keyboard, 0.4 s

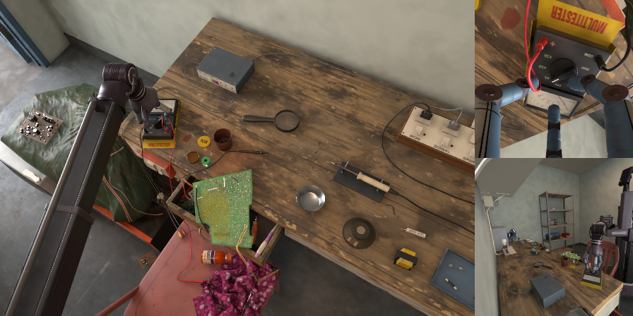R -357 994 695, 11 98 17, -95 5 30, 43, tips 0 -31 147, 26 15 147, -25 15 147. Camera 1059, -9 88 46, 100 10 0

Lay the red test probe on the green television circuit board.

> d7 w3 z5
